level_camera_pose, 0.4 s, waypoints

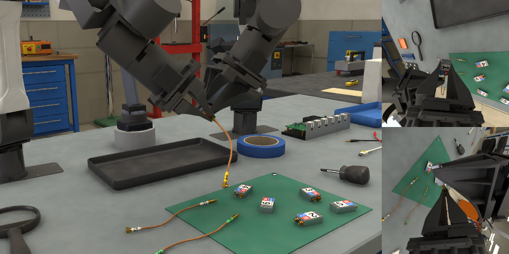R 26 143 621, 74 67 10, 65 -74 16, 5. L 21 145 670, -55 82 -16, 81 57 14, 19. Camera 298, 0 25 97, 100 0 0
R507536405574567510565426516005 L505536417445582484581557514019

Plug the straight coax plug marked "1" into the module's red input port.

R506536405574567510565426517000 L505536417445582483581557514009
